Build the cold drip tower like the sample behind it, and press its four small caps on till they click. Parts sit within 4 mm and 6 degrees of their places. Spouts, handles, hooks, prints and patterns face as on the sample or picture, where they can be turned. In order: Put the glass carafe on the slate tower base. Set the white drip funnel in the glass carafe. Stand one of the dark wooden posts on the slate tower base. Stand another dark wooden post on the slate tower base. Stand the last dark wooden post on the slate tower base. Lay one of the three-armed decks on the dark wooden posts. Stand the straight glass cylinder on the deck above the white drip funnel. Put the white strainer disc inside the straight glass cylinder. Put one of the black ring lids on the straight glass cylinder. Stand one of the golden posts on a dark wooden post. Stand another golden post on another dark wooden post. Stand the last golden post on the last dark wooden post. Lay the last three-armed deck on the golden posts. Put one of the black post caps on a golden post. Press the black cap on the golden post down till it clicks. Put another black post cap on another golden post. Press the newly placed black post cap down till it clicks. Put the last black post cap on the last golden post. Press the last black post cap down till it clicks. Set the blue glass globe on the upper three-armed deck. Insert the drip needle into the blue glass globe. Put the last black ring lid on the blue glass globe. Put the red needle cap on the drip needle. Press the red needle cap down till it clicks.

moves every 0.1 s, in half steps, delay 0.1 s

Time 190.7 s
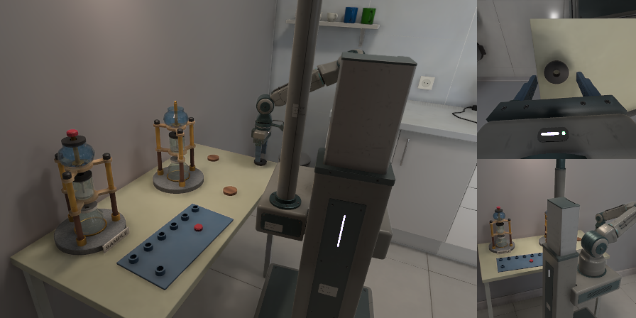C526 R532653561499600501466500406079e608551547

hold
R500500500
hold
R500504500
R500510500
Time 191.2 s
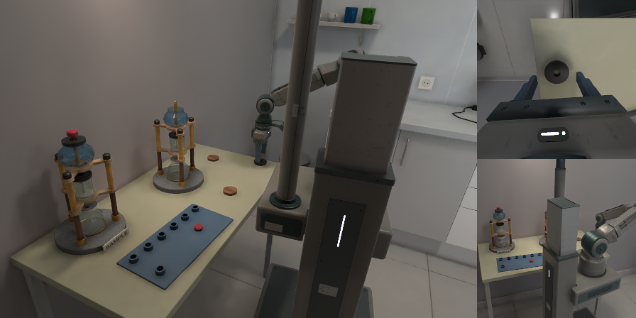C526 R532653561499600501466501406079e608551547

R500518500
R500524500
R500524500
R500518500
R500510500
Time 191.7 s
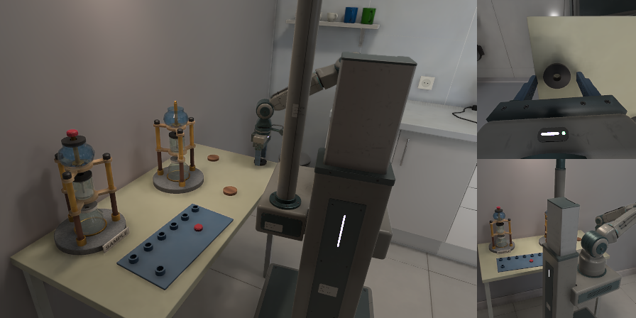C526 R532658561499600501466500406079e607554548

hold
hold
R500500500500500500468
hold
hold
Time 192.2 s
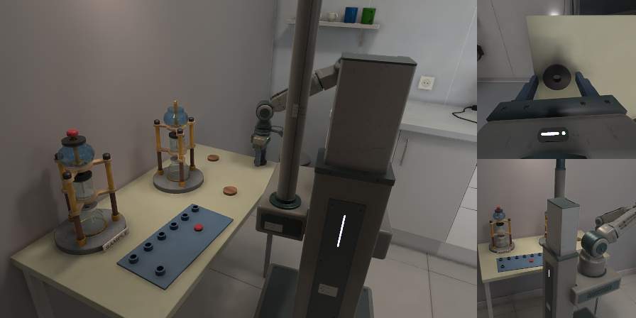C526 R532659561499600501466500406056e606554548

hold
hold
hold
R498484498
R494466496e502486494
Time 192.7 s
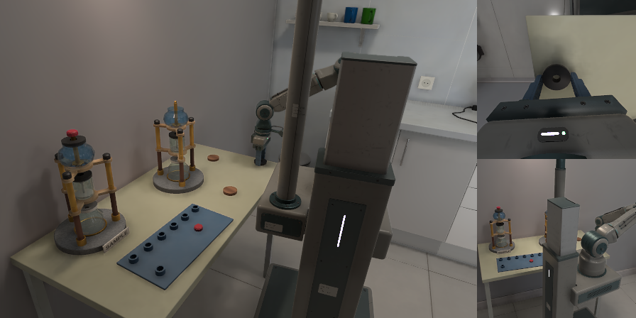C526 R532658561499600501466500406056e606553548

R481442489e497474490
R467424482e487462485
R457410476e477452481
R451406471e473452481
R448406469e469456482
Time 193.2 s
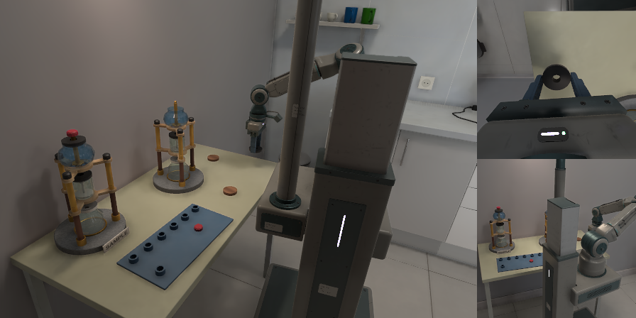C526 R523637556499600501466501406056e603543544

R446408467e467458482
R444410465e463460480
R442412463e459464480
R440414461e457468482
R438416459
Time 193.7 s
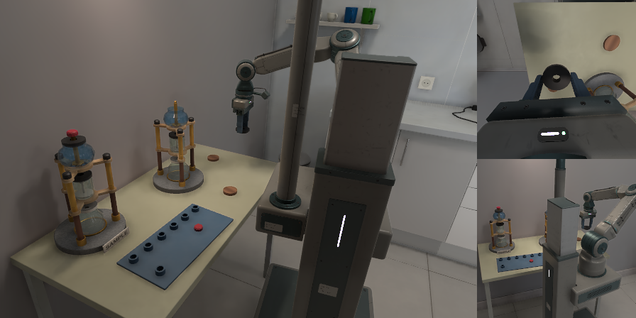C526 R507613547499600501466501406056e593532539

R436418459
R434422459
R432424456e441482481
R430426454
R426432454
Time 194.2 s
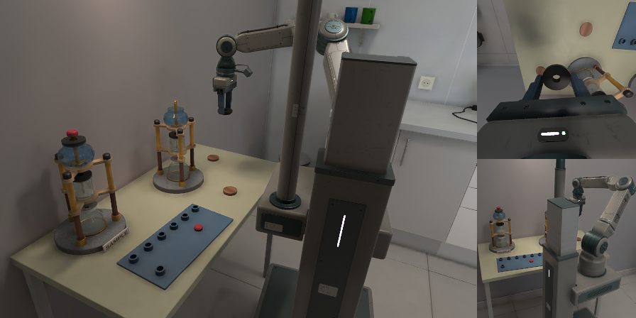C526 R489592536499600501466500406056e577526533

R422434454
R418440454
R416448454e415506476
R410458451
R408470455
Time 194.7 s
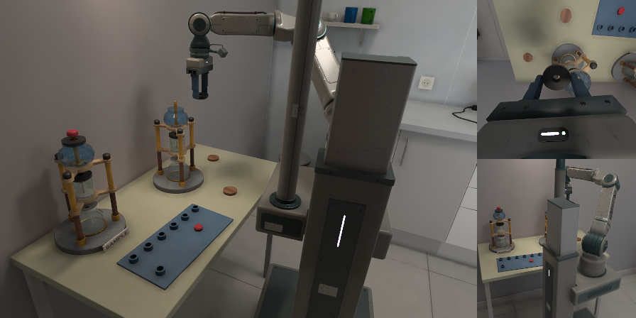C526 R467577523499600501466500406056e555525525

R414488463
R429506474500500502500
R457516486
R480518493
R496510498
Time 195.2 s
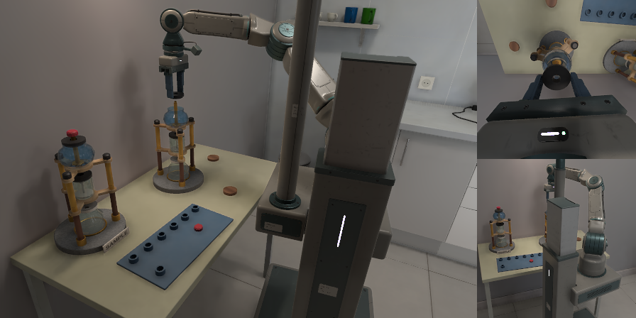C526 R451578517499600501466500406056e539530520

hold
hold
hold
R500500500
hold
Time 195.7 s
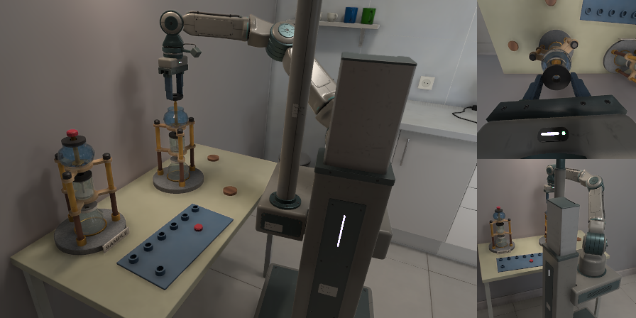C526 R451578517499600501466500406056e539530520

hold
R500500500
R500504502
R500506502
R500510500e498508508
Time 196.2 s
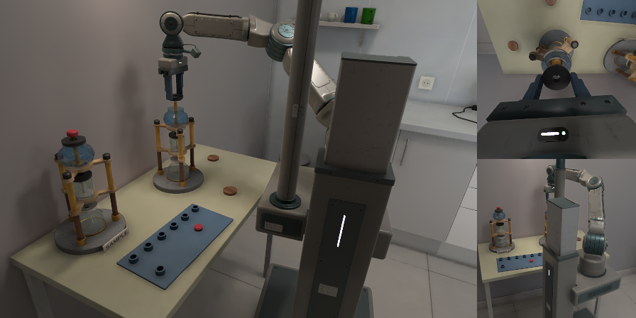C526 R451579517499600501466500406056e539530520

R500510500
R500512500
R502510500
R502510500
R500510500
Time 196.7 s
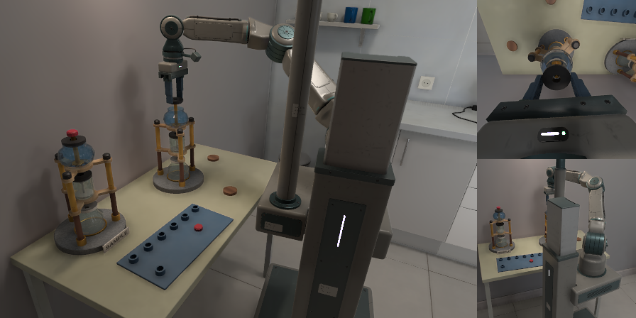C526 R451582517499600501466500406056e539532522

R500512498
R500512498
R500510500
R500510500
R500510500
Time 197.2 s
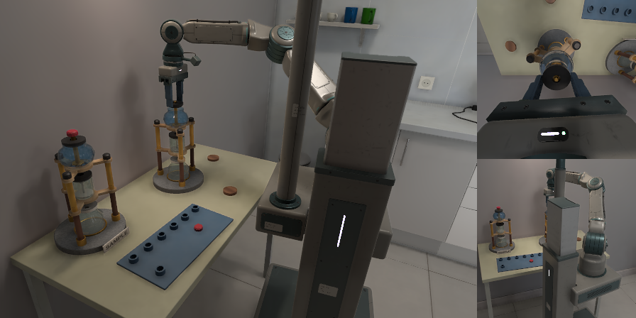C526 R450585517499600501466500406056e539532522

R502510500
R502512500
R500512500
R500508502
hold
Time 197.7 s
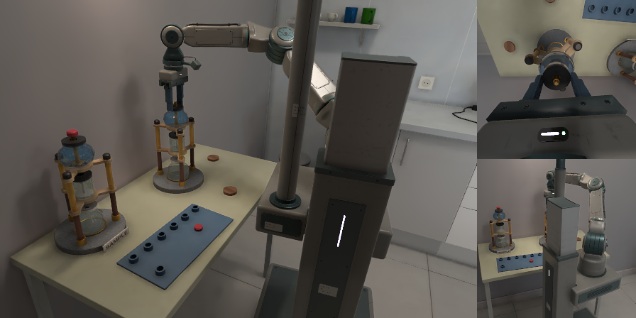C526 R451588517499600501466500406056e539533523

R500500500
hold
hold
hold
hold
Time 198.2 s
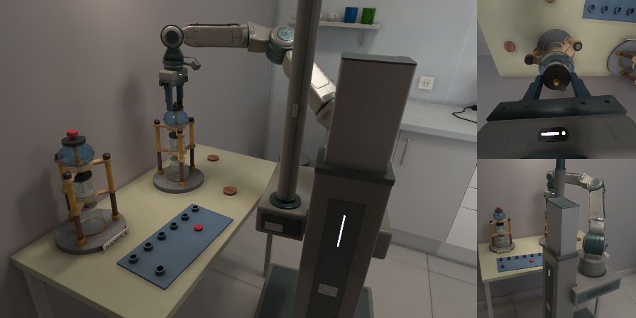C526 R450588517499600501466500406056e539533523

hold
R500500500500500500515
hold
hold
hold
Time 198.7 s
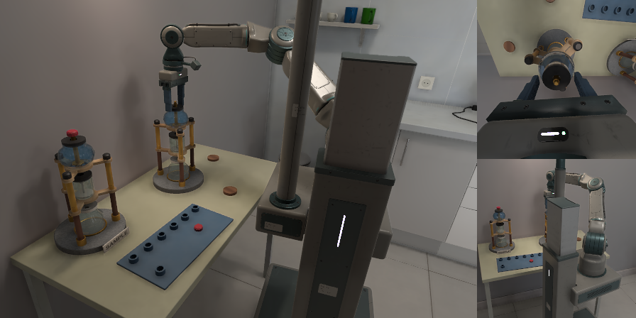C526 R450588517499600501466500406071e539533523

hold
hold
R502484500
R506468496
R523458475
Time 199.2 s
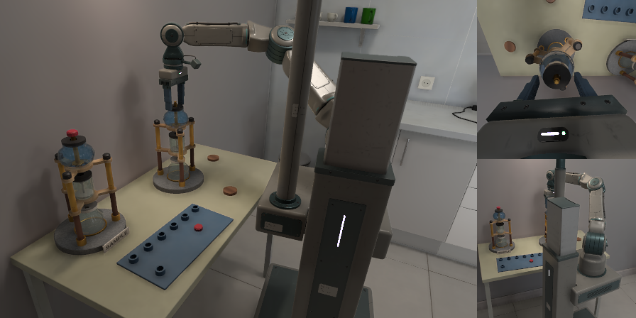C526 R451585517499600501466500406071e539532522

R542462454500500500471
R557486435e548460494
R562518421e546468498
R558544417e536476498
R552556419e524482495
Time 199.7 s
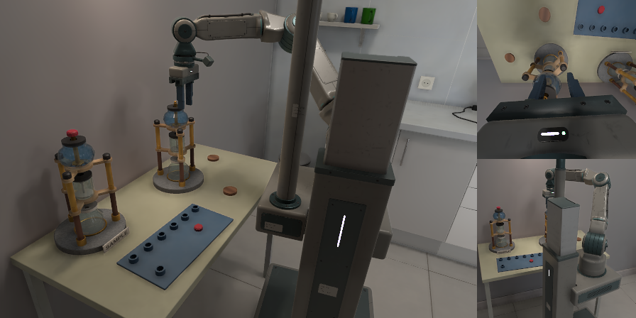C526 R465585499498600501466500406042e551522520

R544564422498500498500e510488495
R540568424e498494492
R534572424e488498491
R530574425e478502491
R526578427e469506488
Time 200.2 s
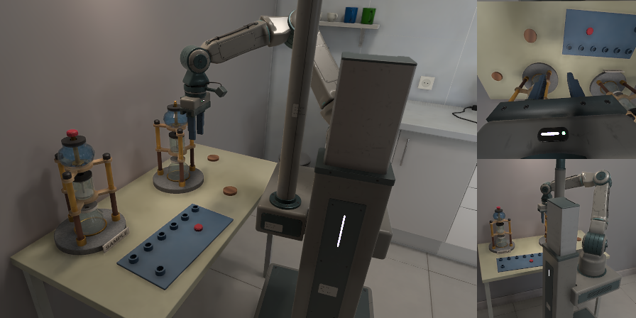C526 R475604479499600500466500406042e550520518

R524580429e461512484
R520582429e453516480
R516582431500500500500e445520477
R512584431e437526473
R510586432e432532468
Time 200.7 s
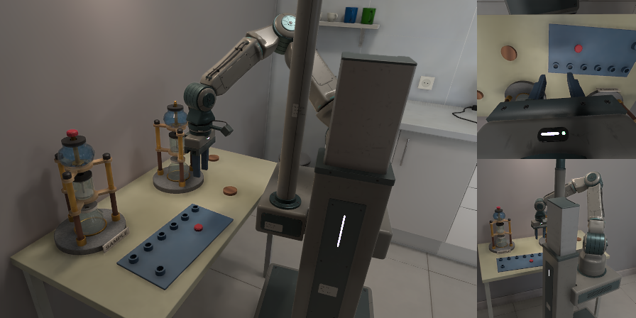C526 R479626459500600500466500406042e536525512

R505586434e430538464
R501586436e428542462
R497578446e436542463
R494564458e450538469
R495544476
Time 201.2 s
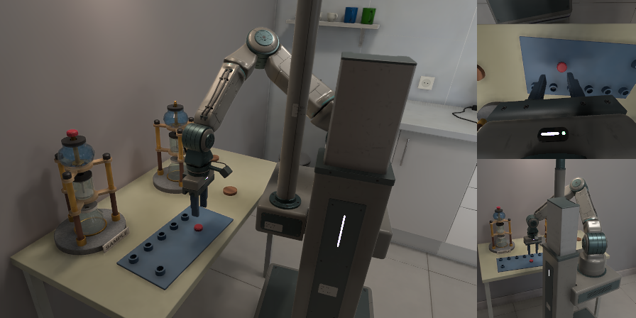C526 R479648444500600500466500406042e518536503

R499526488
R500510496
hold
hold
hold
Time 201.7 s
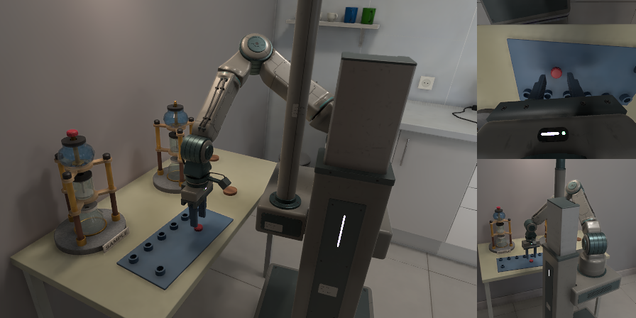C526 R479651442500600500466500406042e516538501

hold
R500508500
R500516500
R500524500
R500528500500502500500
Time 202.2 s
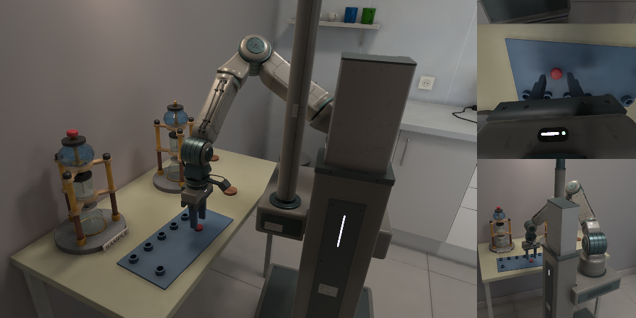C526 R479654442499600500466500406042e515540501

R500524500
R500514500
R500506500
hold
R500500500
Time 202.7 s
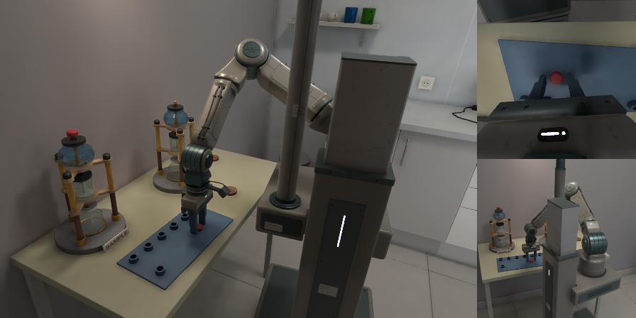C526 R479658442500600500465500406042e513542500

R500500500500500500466
hold
hold
hold
hold
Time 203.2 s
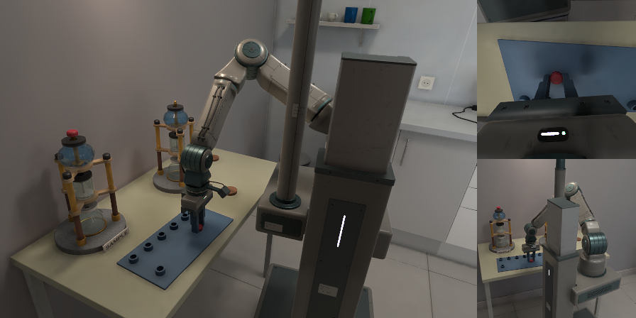C526 R479658442500600500465500406025e513542500

hold
R500484504
R500466508
R497444522e533472526
R492426538
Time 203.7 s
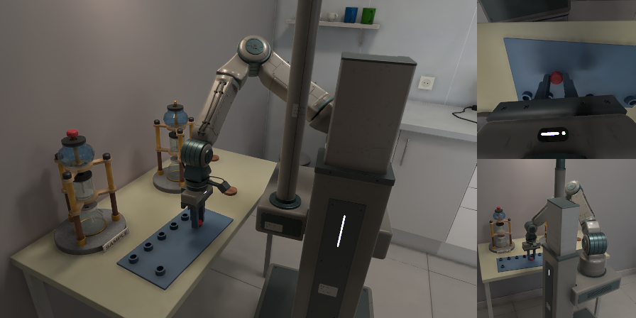C526 R478651444499600500465500406025e517538502

R489414552
R489410558
R487410561e562466537
R485410563
R483412565
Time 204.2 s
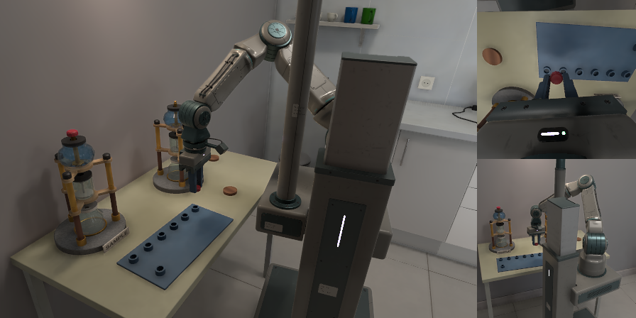C526 R475628460499600500465500406025e533527512

R481414565
R479416567e543484522
R478416569e537490520
R476420571
R474422571
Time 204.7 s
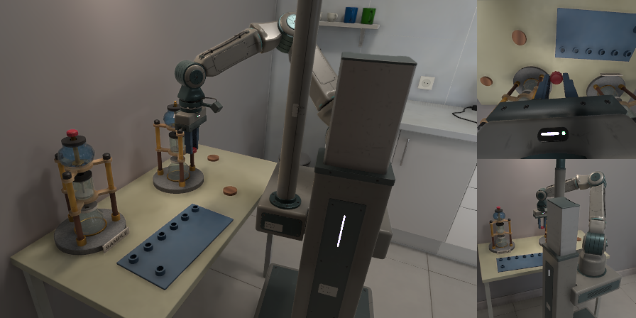C526 R469605479499600500465500406025e545522517

R472422573
R472424575e510502509
R468428576e499508510
R464434578
R460440580
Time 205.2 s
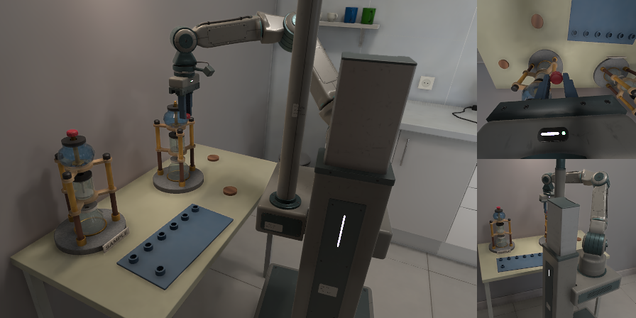C526 R461585499500600500465500406025e547523519

R458448582
R456468576
R459490560
R472508537
R487514515
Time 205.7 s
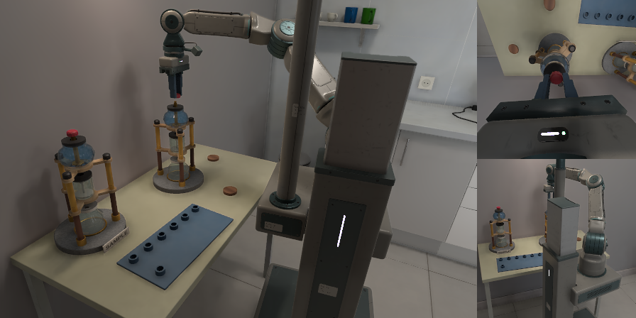C526 R451578516500600500465500406025e539529519

R498508504
hold
R500500500
hold
hold
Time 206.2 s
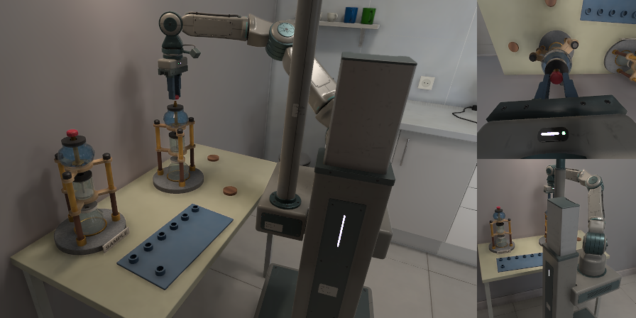C526 R451579517500600501465501406025e538529519

hold
R500502500e500508506
R500506500
R500508500
R500510500
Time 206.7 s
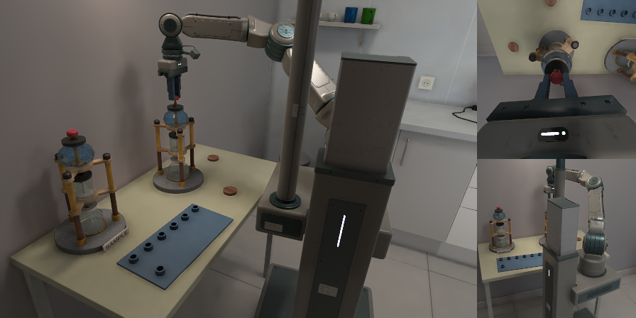C526 R451580517500600501465501406025e538530520

R500510500
R500512500
R502514500
R502522502
R500516502
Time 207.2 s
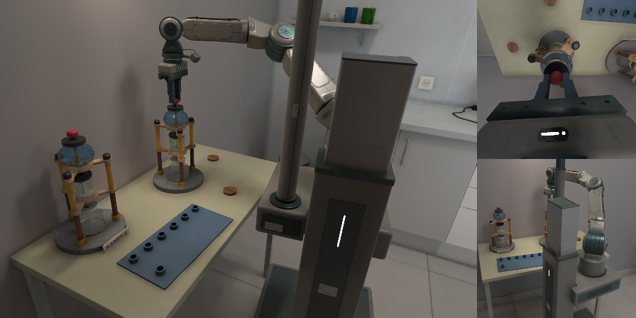C526 R451583517499600501465500406026e539531521

hold
hold
R500504502
R500498502500498500514
hold
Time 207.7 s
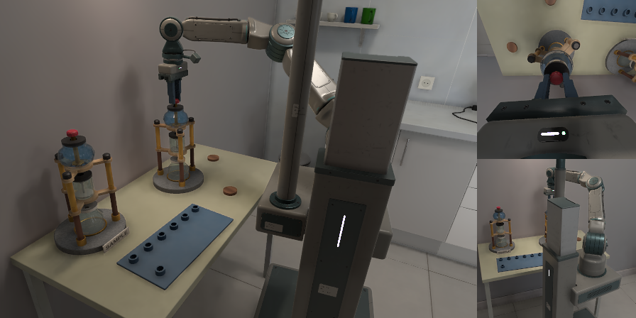C526 R451583517500600501465500406032e539531520

R500496500500500500500
hold
hold
R500488500
R500478500
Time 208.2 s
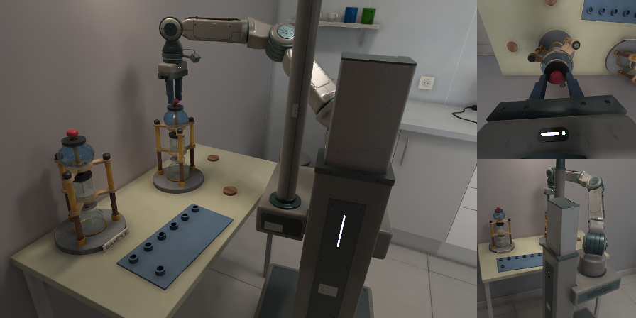C526 R451582517500600501465500406039e538531520

R502478498
R502484498
R500490500
R500494500
hold
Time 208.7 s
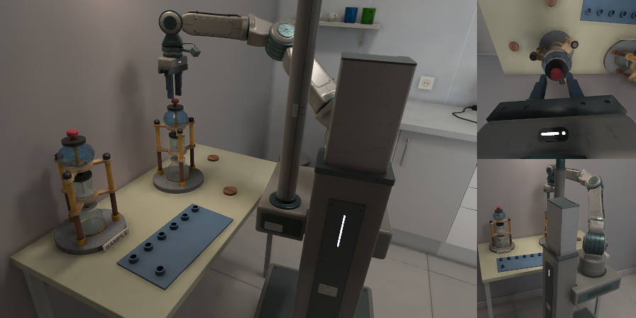C526 R451578517500600501465500406039e538529519

R502500500500500500461
hold
hold
hold
hold
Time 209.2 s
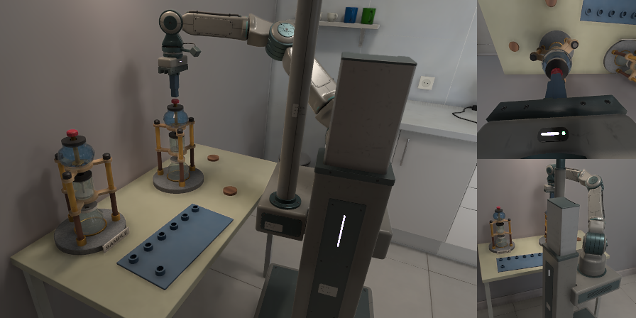C526 R451578517500600501465500406000e538529519

R500506500
R500514500
R500522500
R502526500
R502532498e501512512
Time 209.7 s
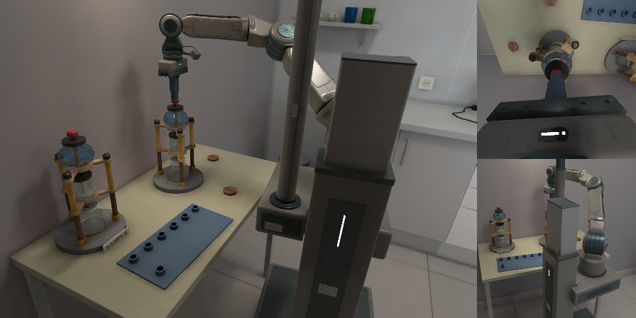C526 R451580517499600501465500406000e539530520

R502542500e499516516
R500544502
hold
R500542502
R500538502
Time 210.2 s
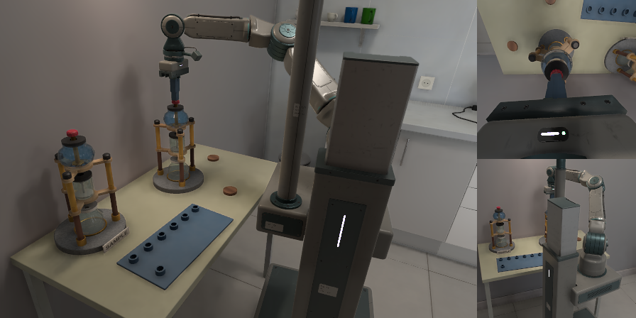C526 R451581517498600501465500406000e539530520

R500518502
R498496502
R498486502
R502482500
R502488498
